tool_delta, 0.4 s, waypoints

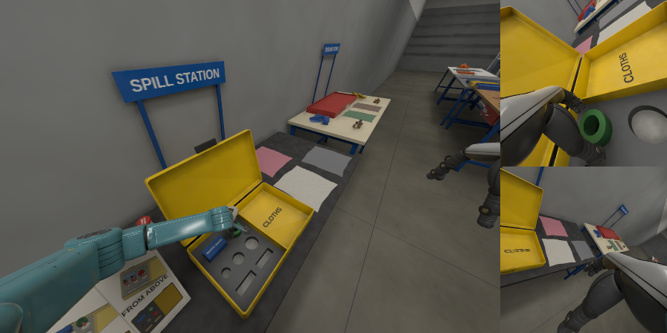R 393 232 221, 0 100 0, 17 0 99, 96, tips 15 -12 123, 21 106 124, 4 106 125. L -71 628 412, -1 100 0, -8 0 -100, 80, tips 15 0 124, 21 -94 125, 4 -94 125. Base. Camera 701, 0 60 80, 100 0 0

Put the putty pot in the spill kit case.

R500500500 L444525359500500503501t500500500i500500500m500500500 B500500500
